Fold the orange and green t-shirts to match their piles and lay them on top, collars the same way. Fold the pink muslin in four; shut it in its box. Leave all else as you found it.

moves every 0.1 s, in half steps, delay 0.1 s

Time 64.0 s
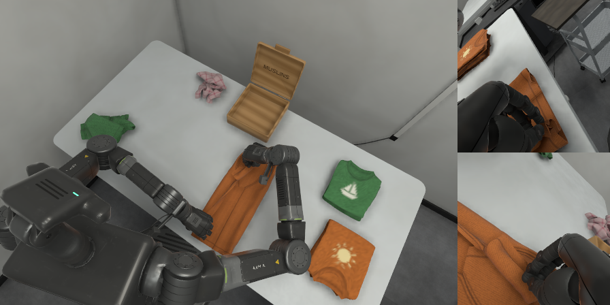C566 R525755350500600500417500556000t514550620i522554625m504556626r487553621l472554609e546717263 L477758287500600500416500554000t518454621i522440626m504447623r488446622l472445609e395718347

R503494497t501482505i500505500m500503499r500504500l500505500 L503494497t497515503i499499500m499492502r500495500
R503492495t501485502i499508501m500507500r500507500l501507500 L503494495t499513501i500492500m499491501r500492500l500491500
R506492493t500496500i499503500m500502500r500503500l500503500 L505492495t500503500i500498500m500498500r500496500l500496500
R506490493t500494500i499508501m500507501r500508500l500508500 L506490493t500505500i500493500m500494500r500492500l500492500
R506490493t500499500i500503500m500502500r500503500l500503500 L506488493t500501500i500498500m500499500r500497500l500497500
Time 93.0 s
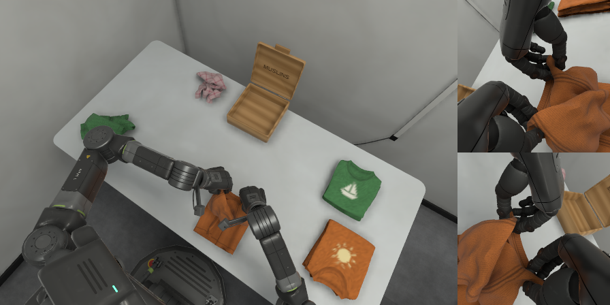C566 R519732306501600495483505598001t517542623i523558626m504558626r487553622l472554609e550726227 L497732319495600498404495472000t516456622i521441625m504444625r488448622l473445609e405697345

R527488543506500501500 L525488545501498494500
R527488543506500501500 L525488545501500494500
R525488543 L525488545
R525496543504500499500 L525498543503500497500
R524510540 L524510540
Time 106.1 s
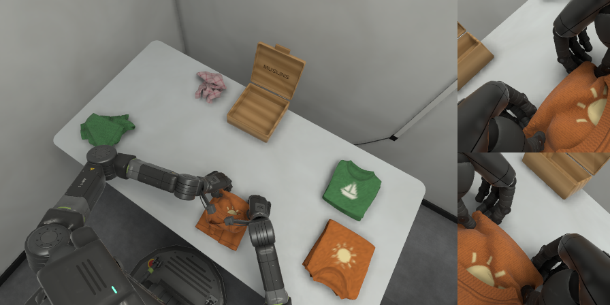C566 R522762307486599503520499598014t516535622i521565626m504564625r487563622l472564610e541741209 L497761323509599490421501438013t516464622i521436625m504436625r487438622l472436609e397718338

Rt499503500i500495499m500498500l500497500 Lt498511503
Rt499503500 Lt499506502i500503500m500502500r500502500l500502500
Rt500510497i500493498m500497499 Lt499500500i500504499m500502499r500507500l500507500
Rt501515494i499490496m500495498r500499500l500499500 Lt500494498i500506498m500503499
Rt502521491i499486495m500493497 Lt501487496i500508497m500505498r500505500l500505500
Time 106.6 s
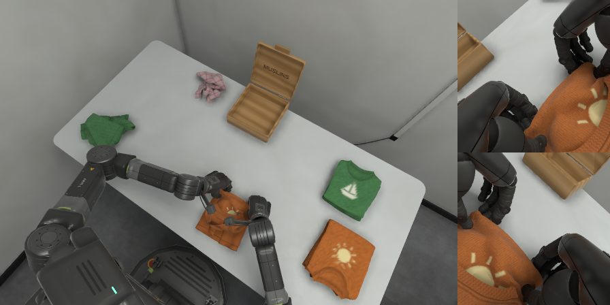C566 R522762307486599503520500598009t517539622i521562625m504562624r488560622l472562609e541741209 L497761323509599490421501438013t516466624i521438625m504438625r487440622l472438609e397718338

R498504500t502521491i499486495 L498504500t502481493i499511496m500506498
Rt502521491 Lt503475489i499514495m500508497r500501500
Ri500485495m501495499r500499500l500499500 Lt502477489i499514495
Rt502521490i500484495m501494499r500498500l500498500 L498504500t502478490r500501500l500501500
Rt502521490m501493498 L498504500t502478489i499515494m501506497r500502500l500502500
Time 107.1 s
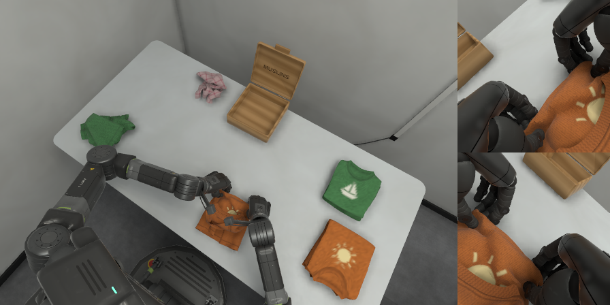C566 R522762307486599503520499598004t517542621i522562625m504559624r488558622l472560609e540741209 L496761323509599489421500438002t517458622i521441625m503441624r487443622l472442609e397719338

Rt502522489i499483494r500498500l500498500 Lt502477489i499516494
R498506500m500493497 L498506500m501507498r500502500
Ri498482493
Rr500499500 Lt502477489i500517494l500501500
R498504498t502523489l500499500 Lm500508497r500501500
Lt502476489l500501500
Lt502476488i498518493r500501500l501501500
Rm500493497 Lt502475488m501508497r500501500l501502500
hold
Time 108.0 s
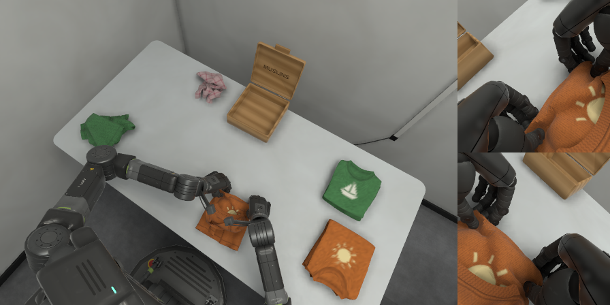C566 R522762307486599503520499598003t516542621i520562625m504559624r488555622l472557609e540741209 L496761323509599490421501438002t517458622i521441625m504442625r487446622l472444609e397719338

Lr500501500l500501500
Lm500509496r500501500
R500502500 L498504502
R500496500 L498498502t503475487
R500488500498500500500 L498494502i500519492
R498482500 L500488500498498502500
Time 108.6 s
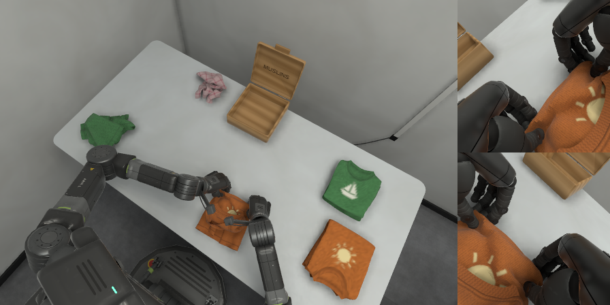C566 R522761307486599503520500598003t516542622i520562625m503559624r488555622l472557609e541741210 L496761323509599489421500438001t516458622i519441625m504443625r487448622l473446609e397718338

R498476500r500499500 L498480500
R497468497 L497470497i501519493
R497458495 L497460495
R497456495 L497456495
R497458495 L497456495t503474487r500501500l500501500
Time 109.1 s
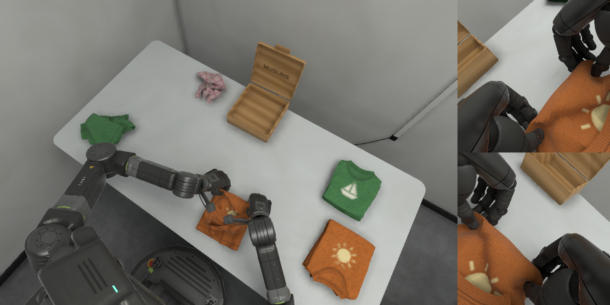C566 R522753306487599503520500598003t516542622i520562625m503559624r488555622l472557609e543739213 L496753322508599488422499438001t516458622i519441626m504444625r487448622l473446609e398715339

R497458495 L497456497i500519492
R495454495 L497454495
R495446493 L496448491e508472510
R492440490 L494440490e509468512
R492440490 L492438490e510468510
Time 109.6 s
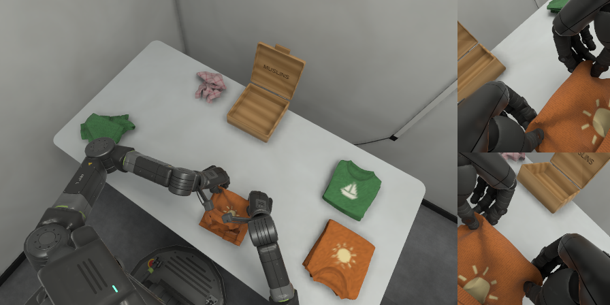C566 R521740305487599503520500598003t516542622i520562625m503559624r488555622l472557609e546735217 L495740321509599489422500438000t516458622i518441626m504444625r487449622l473447609e400709342

R492438490 L492440488
R492438490 L492440488
R492440488 L492440488
R492438488e520462527 L492438490
R492436490e534442520 L492436490
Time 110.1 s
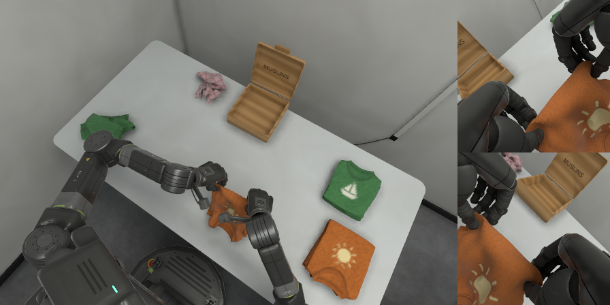C566 R519725302486599503520500598003t516542622i520562625m503559624r488555622l472557609e549728224 L494725318508599489422499438000t516458622i518441626m504444625r487449622l473447609e403702344

R494432490e544424516 L494432490
R494428490e542418512 L494428490
R494426490e537416510 L494426490
R494426492e531414507 L494426492
R494426492e527416506 L494428492
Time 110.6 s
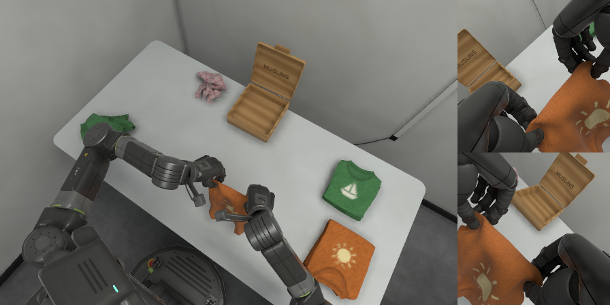C566 R518707300487599503520500598003t516542622i520562625m503559624r488555622l472557609e560707227 L492707316508599488422499438000t516458622i518441626m504444625r487449622l473447609e408691345

R494426492e518424510 L494428492
R494426492e515424507 L494426492
R494436492e512430501 L495436493
R497466495 L495466495
R498488498
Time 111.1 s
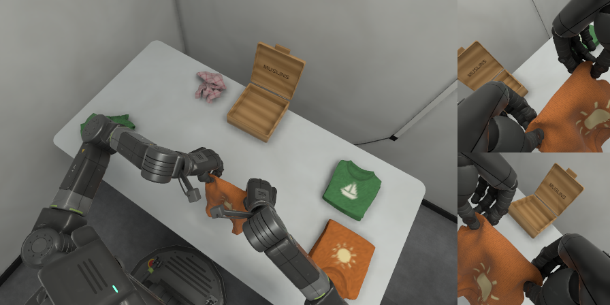C566 R517691299487599503520500598003t516542622i520562625m503559624r488555622l472557609e563690228 L491691314508599489422499438000t516458622i518441626m504444625r487449622l473447609e411681345

L498498500
hold
hold
hold
hold
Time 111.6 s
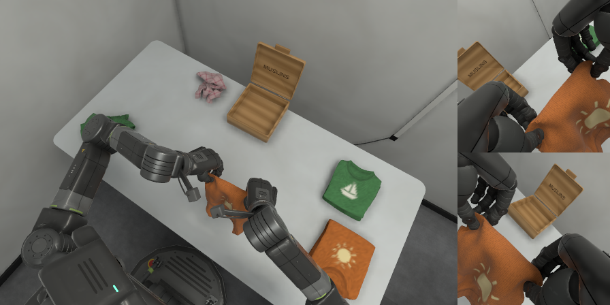C566 R517691299486599502520500598003t516542622i520562625m503559624r488555622l472557609e563690228 L491691315508599488422499438000t516458622i518441626m504444625r487449622l473447609e411681345

hold
hold
hold
hold
hold
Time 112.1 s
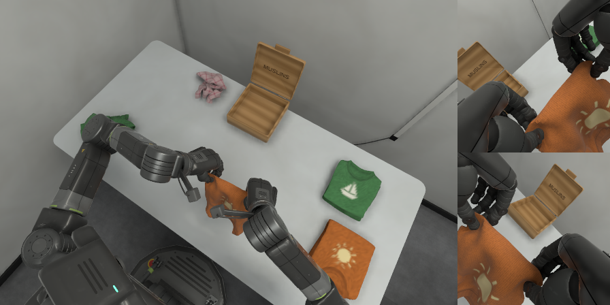C566 R517691299486599502520500598003t516542622i520562625m503559624r488555622l472557609e563690228 L491691315508599488422499438000t516458622i518441626m504444625r487449622l473447609e411681345

hold
hold
hold
hold
hold
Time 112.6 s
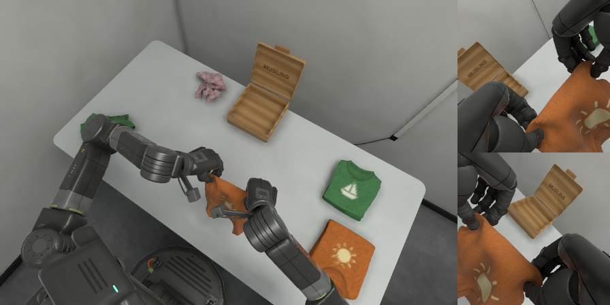C566 R517691299486599502520500598003t516542622i520562625m503559624r488555622l472557609e563690228 L491691315508599488422499438000t516458622i518441626m504444625r487449622l473447609e411681345

hold
hold
hold
hold
hold
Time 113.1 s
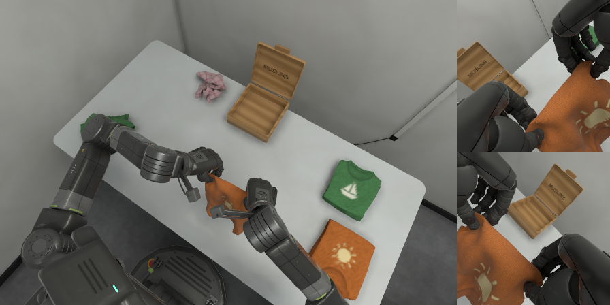C566 R517691299486599502520500598003t516542622i520562625m503559624r488555622l472557609e563690228 L491691315508599488422499438000t516458622i518441626m504444625r487449622l473447609e411681345

hold
hold
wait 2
B501499496
B505498486
B511496472
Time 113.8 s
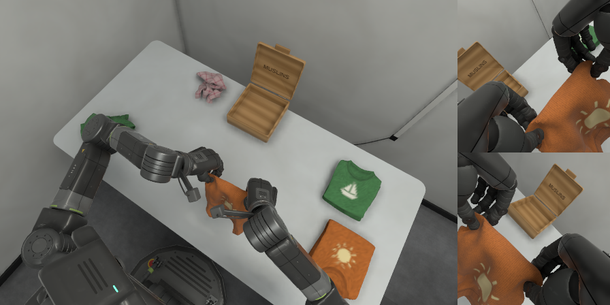C566 R518691298487599503521500598003t516542622i520562625m503559624r488555622l472557609e564690227 L492691314508599488421499438000t516458622i518441626m504444625r487449622l473447609e414681346

B516494459
B519492448
B522490439
B525489431
B527488427
